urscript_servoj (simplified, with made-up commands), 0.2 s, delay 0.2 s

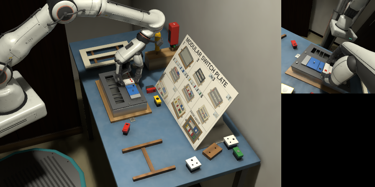R joints 15 50 68 -53 129 144, 559 -193 86, -10 -18 -98, -94 34 3, 24, tips 22 35 177, 22 97 178, 9 64 89, -14 60 80, -31 60 72. Torso joints 496. Base. Camera -160 -1231 1155, 45 59 -67, 79 -61 -1
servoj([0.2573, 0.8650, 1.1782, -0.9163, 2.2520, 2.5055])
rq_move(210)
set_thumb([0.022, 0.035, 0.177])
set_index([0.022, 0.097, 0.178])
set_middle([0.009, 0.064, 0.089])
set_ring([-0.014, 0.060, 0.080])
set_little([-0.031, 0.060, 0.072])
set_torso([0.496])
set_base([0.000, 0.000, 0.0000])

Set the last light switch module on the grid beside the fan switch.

servoj([0.2589, 0.8458, 1.1611, -0.9415, 2.2935, 2.4727])
rq_move(199)
set_thumb([0.022, 0.029, 0.177])
set_index([0.022, 0.103, 0.178])
set_middle([0.009, 0.064, 0.091])
set_ring([-0.014, 0.060, 0.081])
set_little([-0.030, 0.059, 0.074])
